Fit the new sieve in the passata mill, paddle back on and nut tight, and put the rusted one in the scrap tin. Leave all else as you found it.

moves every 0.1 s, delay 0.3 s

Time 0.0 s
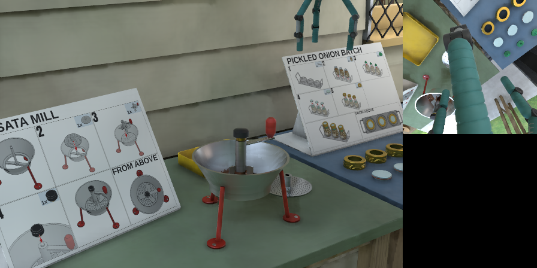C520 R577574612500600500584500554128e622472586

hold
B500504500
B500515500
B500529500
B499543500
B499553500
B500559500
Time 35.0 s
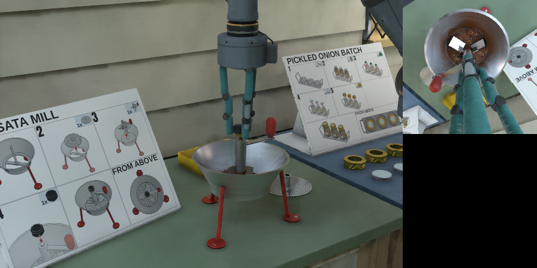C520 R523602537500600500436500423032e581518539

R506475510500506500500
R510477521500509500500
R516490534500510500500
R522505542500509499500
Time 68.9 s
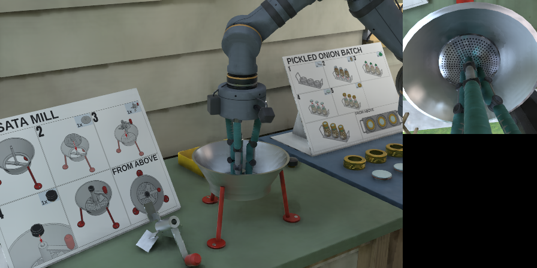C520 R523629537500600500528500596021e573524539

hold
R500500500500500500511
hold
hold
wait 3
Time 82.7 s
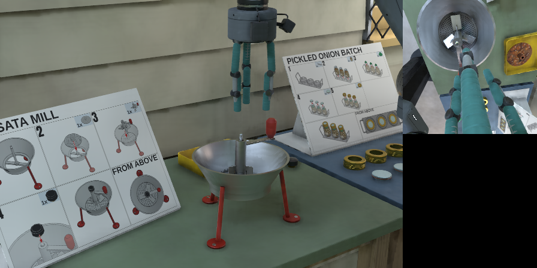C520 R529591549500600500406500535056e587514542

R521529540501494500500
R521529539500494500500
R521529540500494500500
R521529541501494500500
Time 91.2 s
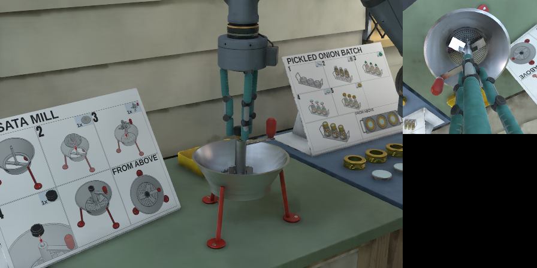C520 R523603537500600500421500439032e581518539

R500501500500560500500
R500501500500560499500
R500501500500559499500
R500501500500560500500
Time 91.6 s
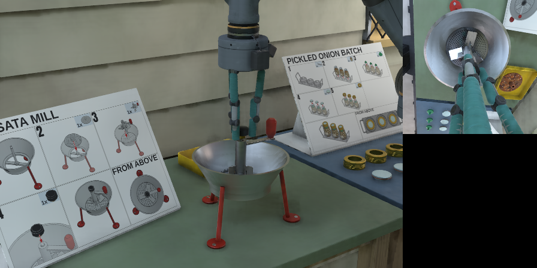C520 R523603537499600500401499511032e581518538

R500501500500560500500
R500501500500560499500
R500501500500560500500
R500501500499560500500
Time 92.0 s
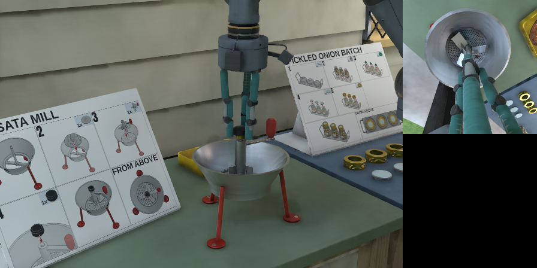C520 R523603537499600500445499584032e581517536

R500501500499560500500
R500501500499559500500
R500501500499560500500
R500501500499559500500
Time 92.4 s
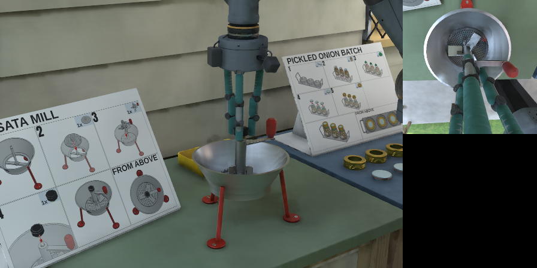C520 R523603537500600501530500595032e580516534

R500501500499560500500e498500491
R500501500499560500500
R500501500499560500500
R500501500499560500500
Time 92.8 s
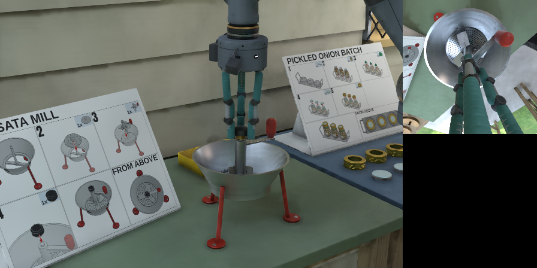C520 R523603537500600501596500527032e580516530

R500501500500560500500
R500501500500559500500
R500501500500559500500
R500501500500559500500
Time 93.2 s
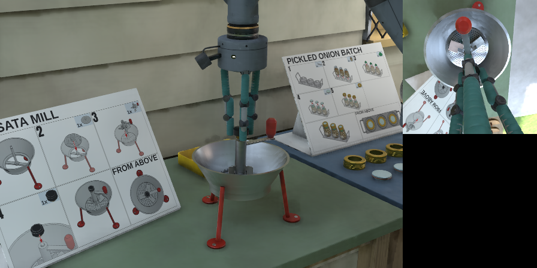C520 R523603537500600500587500450032e579517528

R500501500500560500500
R500501500500556500500
R500501500500535500500
R500501500500513500500
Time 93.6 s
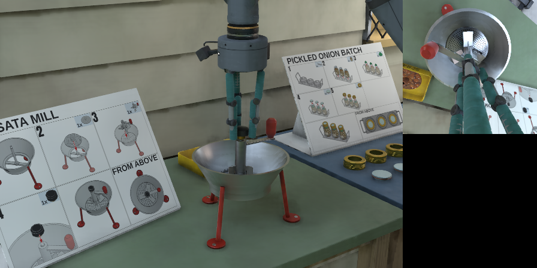C520 R523603537500600500506500400032e579517525

hold
hold
R500501500500498500511
R500500500500494500500
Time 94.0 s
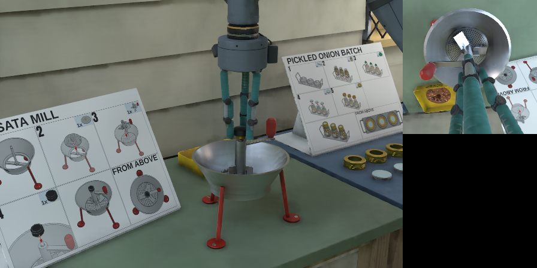C520 R523603537500600500474500403032e579518524

R500500500500474500500
R500500500500452500500
R500500500500441500500
R500500500500440500500
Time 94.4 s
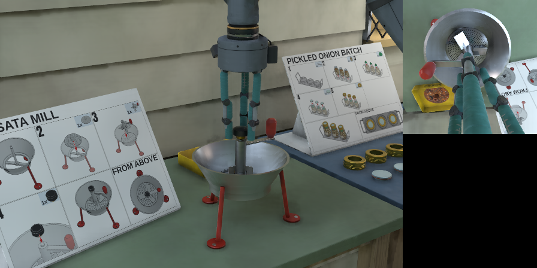C520 R523603537500600500490500401043e579517524

R499499500499441501500
R499500500499441500500
R500500501500441500500
R500500500500440500500
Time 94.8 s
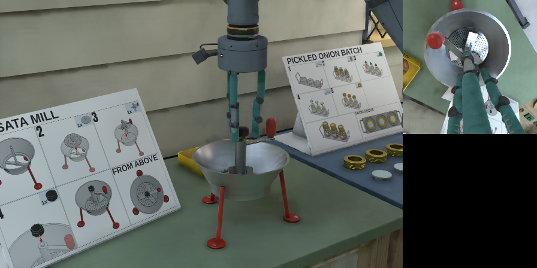C520 R523604537500600501562500422043e579517526

R500500500499440500500
R500500500499441500500
R500500500499441500500
R500500500500441500500
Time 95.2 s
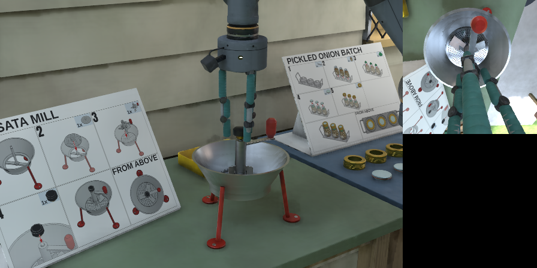C520 R523603537500600501600500510043e579516530

R500500500500441501500
R500500500499440500500
R500500500499440500500
R500500501500440500500
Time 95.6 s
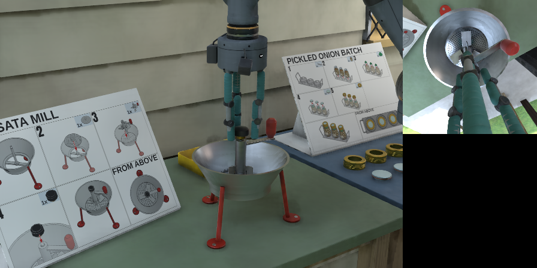C520 R523603537500600501565499576043e580516532

R500500500500441500500
R500500500500441500500
R500500500500441500500
R500500500500441500500
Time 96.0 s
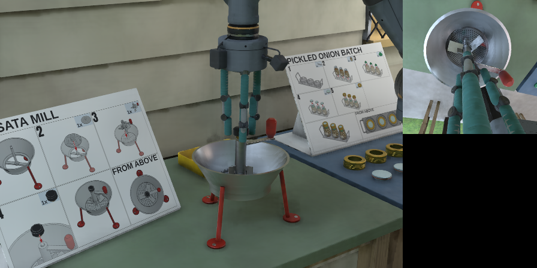C520 R523603537500600500470500596043e580517536

R500500500500441500500
R500500500500440500500
R500500500500440500500
R500500500500445500481
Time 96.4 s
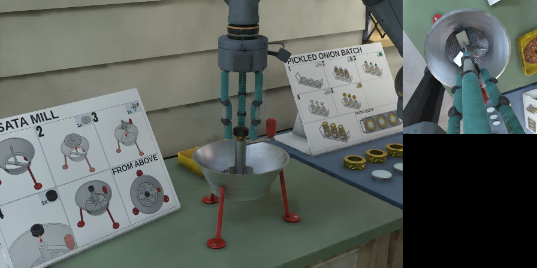C520 R523603537500600501412499548043e581517537

R500500500500466500500
R500500501500492500500
R500500500500524500500e498498495
R500500500500548500500
